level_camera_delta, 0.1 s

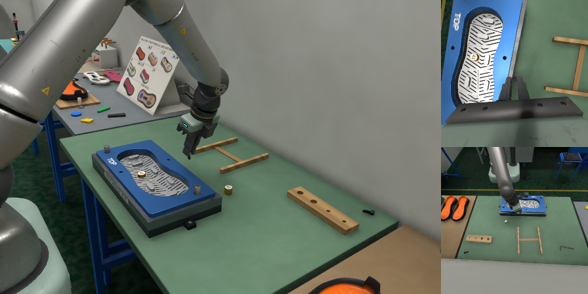R -70 437 927, -27 94 22, 63 0 78, 12. Base. Camera 538, 2 42 91, 100 -4 0

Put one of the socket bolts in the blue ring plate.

R461504511515500518488 B500500500
